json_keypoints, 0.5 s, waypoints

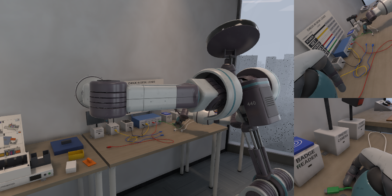R 886 -373 800, 54 21 -81, 36 -93 0, 9, tips 25 37 133, 26 79 135, 9 54 93. L 596 481 1088, 16 -10 -98, -60 78 -18, 10, tips 22 -37 154, 23 -79 155, 9 -55 93. Base. Camera -472 917 1425, 81 -55 -18, -56 -83 0
{"right": {"points": [820.3, -397.9, 897.2, 880.3, -358.9, 799.7, 890.8, -386.2, 799.6], "thumb": [24.5, 37.3, 132.9], "index": [26.3, 79.5, 134.7], "middle": [8.8, 54.3, 92.9]}, "left": {"points": [576.8, 493.8, 1205.3, 586.9, 492.9, 1084.9, 604.7, 469.8, 1090.2], "thumb": [22.0, -36.8, 153.7], "index": [23.2, -78.9, 155.0], "middle": [8.7, -54.6, 93.1]}, "base": [0.0, 0.0, 0.000]}

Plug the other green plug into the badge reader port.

{"right": {"points": [823.3, -396.1, 895.4, 884.4, -360.1, 797.9, 892.7, -381.6, 797.9], "thumb": [23.5, 42.3, 133.1], "index": [26.2, 74.6, 135.7], "middle": [8.8, 54.4, 93.1]}, "left": {"points": [576.6, 493.9, 1205.7, 586.8, 492.9, 1085.2, 604.5, 469.9, 1090.5], "thumb": [21.8, -36.9, 153.7], "index": [22.3, -79.5, 154.9], "middle": [8.9, -54.6, 92.9]}}
